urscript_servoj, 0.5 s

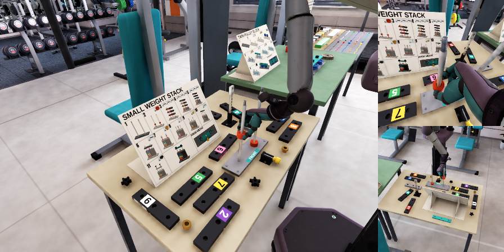R joints -19 80 30 113 33 -69 19, 405 297 152, 20 46 -86, 90 -43 -1, 16, tips 16 25 124, 16 67 125, 6 45 63, -10 43 56, -22 42 51. Torso joints 906. Base. Camera 10 858 640, 66 -51 -56, -64 -77 -5
servoj([-0.3276, 1.3909, 0.5264, 1.9748, 0.5820, -1.1967, 0.3235])
rq_move(212)
set_thumb([0.016, 0.025, 0.124])
set_index([0.016, 0.067, 0.125])
set_middle([0.006, 0.045, 0.063])
set_ring([-0.010, 0.043, 0.056])
set_little([-0.022, 0.042, 0.051])
set_torso([0.906])
set_base([0.000, 0.000, 0.0000])

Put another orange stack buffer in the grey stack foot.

servoj([-0.3857, 1.6737, 0.4351, 1.7110, 0.4577, -1.1777, 0.3903])
rq_move(252)
set_thumb([0.017, 0.041, 0.120])
set_index([0.017, 0.052, 0.121])
set_ring([-0.011, 0.042, 0.056])
set_torso([0.904])
set_base([0.000, 0.000, 0.0001])
